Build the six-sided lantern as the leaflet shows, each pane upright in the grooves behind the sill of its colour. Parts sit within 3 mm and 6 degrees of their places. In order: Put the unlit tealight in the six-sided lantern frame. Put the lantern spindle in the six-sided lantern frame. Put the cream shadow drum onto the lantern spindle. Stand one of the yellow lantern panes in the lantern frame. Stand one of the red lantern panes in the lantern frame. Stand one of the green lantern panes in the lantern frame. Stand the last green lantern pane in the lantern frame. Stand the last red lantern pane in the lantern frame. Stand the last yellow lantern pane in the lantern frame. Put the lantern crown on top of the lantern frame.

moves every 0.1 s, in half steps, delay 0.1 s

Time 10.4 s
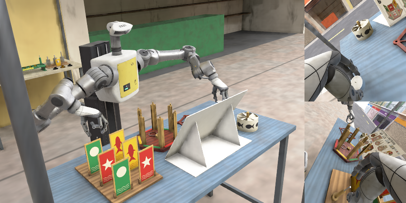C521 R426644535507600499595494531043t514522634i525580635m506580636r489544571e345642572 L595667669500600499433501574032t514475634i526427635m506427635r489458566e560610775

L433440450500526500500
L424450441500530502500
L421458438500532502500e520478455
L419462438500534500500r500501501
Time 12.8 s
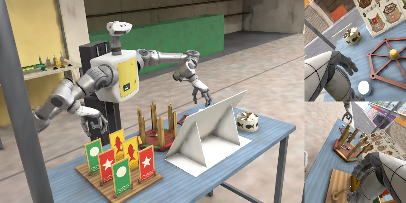C521 R426644535507600499595494531043t514522634i525580635m506580636r489544571e345642572 L565667659500600500420500560063t512489634i525409635m506410635r489457571e565619762

hold
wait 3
L500520502t501496500i500502500m500502500
L502542500t501493500i500505500m500505500e497524494
L500550502i500505500e495530495
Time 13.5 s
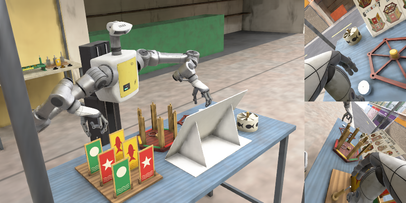C521 R425644535507600499595494531043t514522634i525580635m506580636r489544571e345642572 L565670658500600500420500560060t512487634i525411635m506411635r489457571e564621762

L498544502500498500500t501496500i500505500m500505500e496528499
L498530502t501497500i500505500m500505500
L498514502t501497500i500505500m500505500
L498506502t501497500i500505500m500505500
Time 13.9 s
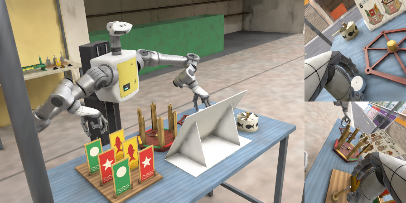C521 R426644535507600499595494531043t514522634i525580635m506580636r489544571e345642572 L566678658500600500420500559047t513481634i525418635m506418635r489457571e564625761

Lt501497500i500505500m500505500
Lt501497500i500505500m500505500
Lt501497500i500505500m500505500
Lt501497500i500505500m501505500
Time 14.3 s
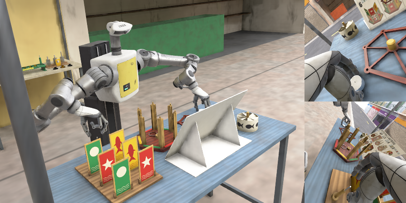C521 R426644535507600499595494531043t514522634i525580635m506580636r489544571e345642572 L566679658500600500420500559037t514477634i525424635m506424635r489457571e563626761

L500496502t501496500i500505500m501505500
L500488502t500501500i500505500m500500499
L500478502t500498500i500501500m500502499
L498470502t501492499i500502499m500503499r500500498
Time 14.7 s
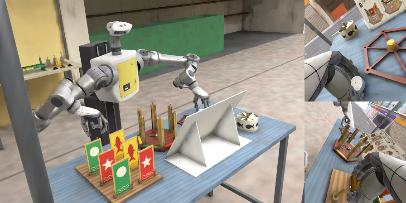C521 R426644535507600499595494531043t514522634i525580635m506580636r489544571e345642572 L566677658500600500420500559034t514478634i526429636m507426635r489457571e564624761

L498468502t501490498m500504499r500500497
L498478502t501493499m500503499r500500497
Li499503499m499505499r500500497
Li499504499r500500497
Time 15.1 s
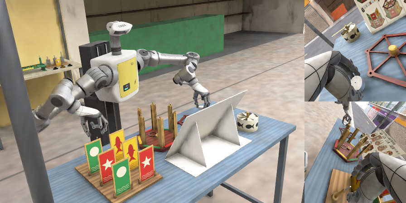C521 R425644535507600499595494531043t514522634i525580635m506580636r489544571e345642572 L566672658500600500420500559032t514476634i526428635m507427635r489456568e564622761

Lt501493499r500500497
Lm500504499r500502499
Li500503500r500501500
Lr500501501
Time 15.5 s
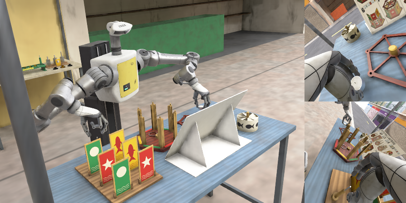C521 R426644535507600499595494531043t514522634i525580635m506580636r489544571e345642572 L566672658500600500420500559032t514476634i526428635m506427636r489458565e564622761

Lr500501501
hold
hold
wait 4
L486470490500510500500
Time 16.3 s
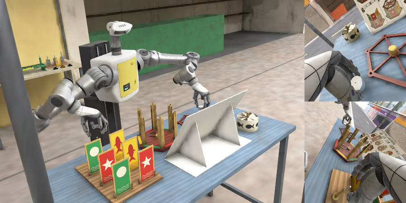C521 R426644535507600499595494531043t514522634i525580635m506580636r489544571e345642572 L566672658500600500420500559032t514476634i526428636m506427636r489459566e564622761

L471444475500518500500
L456436460500528500500
L444442450500536500500e516462456
L439448445500538500500e516462446
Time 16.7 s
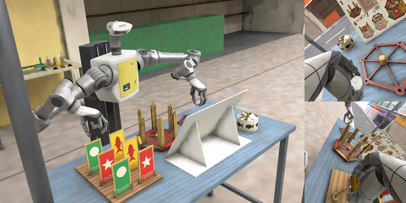C521 R425644535507600499595494531043t514522634i525580635m506580636r489544571e345642572 L557661650500600500433500574032t514476634i526428636m506427636r489459566e567615754

L438454443500538500500
L438460443500540502500
L438460443498540502500
L439462445498538500500
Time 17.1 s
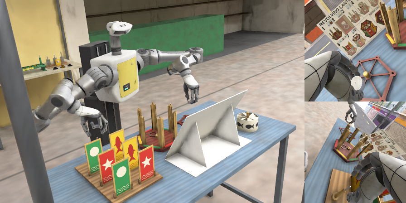C521 R426644535507600499595494531043t514522634i525580635m506580636r489544571e345642572 L544652637500600501457499590032t514476634i526428636m506427636r489459566e570609741

L439462445498538500500
L439462445498540502500
L439462445498540502500
L439460445498538500500
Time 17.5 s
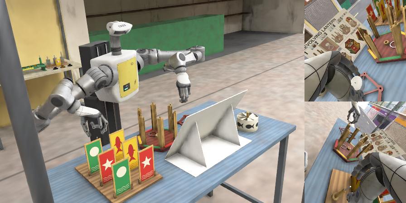C521 R426644535507600499595494531043t514522634i525580635m506580636r489544571e345642572 L530644625500600501485499599032t514476634i526428636m506427636r489459566e570603727

L439460445498538500500
L439462445498538500500e488466429
L439462445500538500500
L439462445500540502500
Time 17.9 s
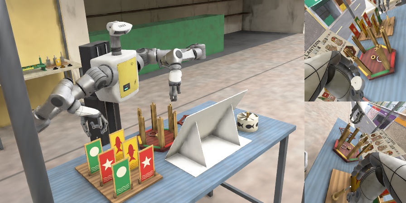C521 R426644535507600499595494531043t514522634i525580635m506580636r489544571e345642572 L517636612501600501514499599032t514476634i526428636m506427636r489459566e568596711

L439460445498540502500
L440460444498538500500
L439464445498538500500
L439470445498538500500
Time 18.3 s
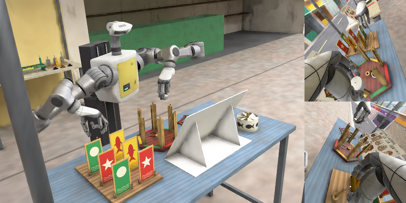C521 R426644535507600499595494531043t514522634i525580635m506580636r489544571e345642572 L504628599501600501542499591032t514476634i526428636m506427636r489459566e562590695

L439476445498538500500
L439498447498538502500
L444522450498536502500
L461546465498524500500
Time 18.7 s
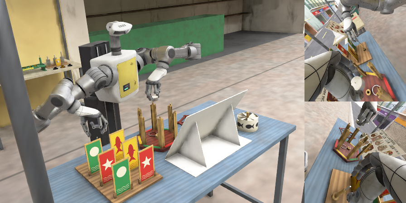C521 R425644535507600499595494531043t514522634i525580635m506580636r489544571e345642572 L491628587500600501566500575032t514476634i526428636m506427636r489459566e554592679

L479556484498512500500
L491540498
hold
hold
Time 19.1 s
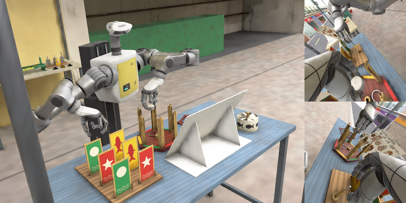C521 R426644535507600499595494531043t514522634i525580635m506580636r489544571e345642572 L488636584500600500570500571032t514476634i526428636m506427636r489459566e552598676

hold
L501530504500502498500
L501564506
Re502498498 L501590504e502550500
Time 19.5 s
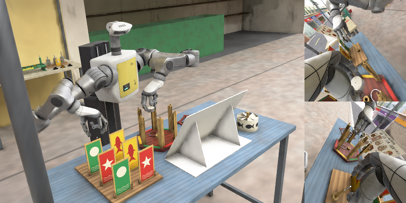C521 R425644535507600499595494531043t514522634i525580635m506580636r489544571e345642572 L488643585501600500571500571032t514476634i526428636m506427636r489459566e553602676

L499602504
L499604504
L499596504
L498572502
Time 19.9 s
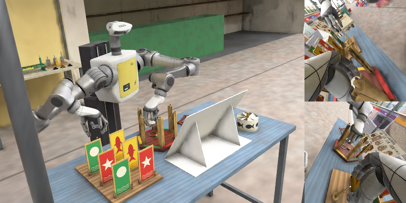C521 R426644535507600499595494531043t514522634i525580635m506580636r489544571e345642572 L488665585500600500571500571032t514476634i526428636m506427636r489459566e552615677

L498544502
L500520502
hold
hold
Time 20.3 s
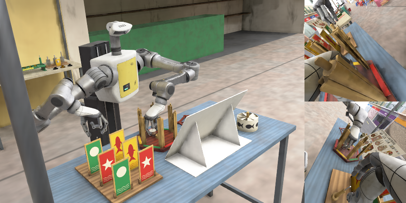C521 R426644535507600499595494531043t514522634i525580635m506580636r489544571e345642572 L488671585500600500571500571032t514476634i526428636m506427636r489459566e552619677

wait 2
L498500502
L498502502
L498502502
L500504502
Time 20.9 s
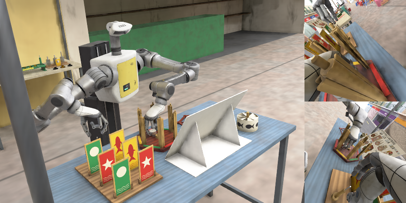C521 R426644535507600499595494531043t514522634i525580635m506580636r489544571e345642572 L488672585501600500571500571032t514476634i526428636m506427636r489459566e552619677

L500506502
L499506504
hold
L498500502r500501501
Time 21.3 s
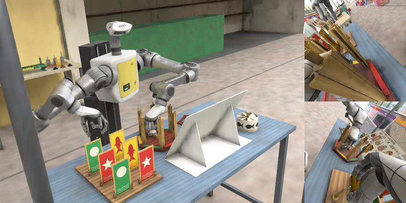C521 R426644535507600499595494531043t514522634i525580635m506580636r489544571e345642572 L488673585501600500571500571032t514476634i526428636m506427635r489459566e552620677

Lm500502499
hold
R500500502t501503500i500498500m500498500 Lt501494499i500502500m500501500
R502518500t501506500i500495500m500494500 Lt500498500i500501500m500501500
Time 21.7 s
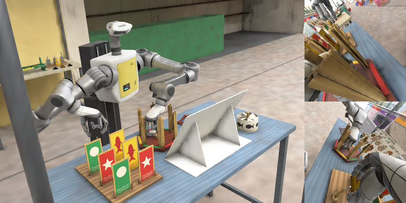C521 R426644535507600499595494531042t514522635i525580635m506580636r489544571e345642572 L488673585500600500571500571032t514476634i526428636m506427635r489460567e552620677

R502536498t501506500 Lt500501500i500499500m500500501
R502546500500500502500t501506500i500495500m500494500 Lm500499500
R500550502t501505500i500495500m500494500 Lt500501500i500499500
R498548502t501505500i500495500m500494500 Li500498500m500498500
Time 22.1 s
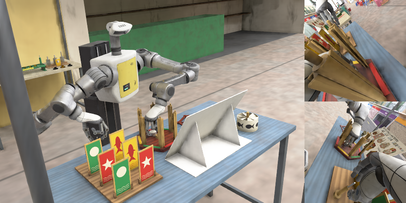C521 R426654535506600500595494531027t515530635i525573635m506572636r489544571e345647575 L488673585500600500571500571035t514478634i526427636m507427635r489460567e552620677

R498540502t501504500i500495500m500494500 Lt500503500i500497500m500496501
R498526502t501505500i500495500m500494500 Lt499506500i500492500m500490501r500499501
R500514502t501505500i500495500m500494500 L500494502i500490500m500488500r500498503
Rt501505500i500495500m500494500 L500470502t500503500m500494500r500498503
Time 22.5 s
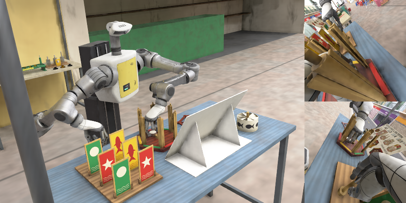C521 R426661534506600500595494531013t516536635i525567635m506564636r489544571e345650577 L488673585500600500571500571048t513483634i526419636m507418636r489459568e552620677

R499500504t501505500i500495500m500494500 L499440504t500499500
Rt501505500i500495500m500494500 L499412504m500501500r500499502
Rt501505500i500495500m500494499 L498394502e503430493
Rt500502499i500498499m500498499 L498386502
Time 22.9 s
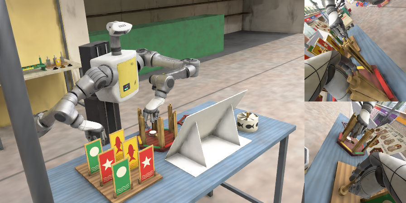C521 R426661535506600500595494531004t517540635i526562636m506557636r489544571e344650578 L488656585501600500571500571050t513483634i526416636m507416636r489457571e553609676

R500496502t501507497i499497498m500498498r500500498 L502384502502498500500
R500490502t501508497i499497498r500500497 L519394503502494500500
R500480502t501508498i499495499m500498499r500500497 L540406507500490500500
R498470502t500507498r500500497 L571436511500484502500
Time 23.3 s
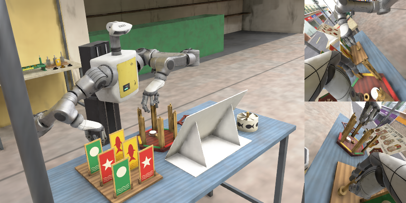C521 R426659534506600500595494531002t517542634i526563636m507556635r489544569e345649577 L493634585501600500568499574050t513482634i526416636m507416636r489457572e554596678

R498464502t500506498i499494498r500500497 L596466512500478502500
R500466502t500506498r500500497 L610490514500474500500e528492550
R500474502t500505498m501500500r500501497 L612502513500472500500
R498484502t500504499i499495499m500501501 L612508513500472500500
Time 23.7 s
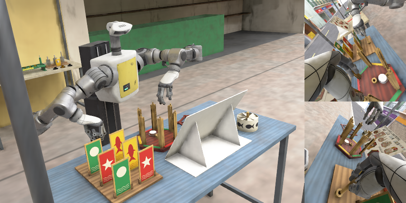C521 R426653534506600499595495531002t517541634i526562635m507556635r489544565e345646574 L515630587500600500553500585050t513482634i526416636m507416636r489457572e560594689

Rt500505499r500501499 L610512514500474498500
Rt500505499 L610512514500474498500
L610510514500474498500
L613512515500474498500
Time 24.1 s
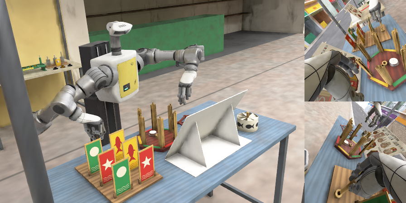C521 R426652534506600500595494531002t517541634i526562636m506557635r489545564e345646574 L540633590500600500535500594050t513482634i526416636m507416636r489457572e564597698

L610512514500474498500e509504527
L610510514500472500500e506498523
L610510514500472500500
L610510514500474498500
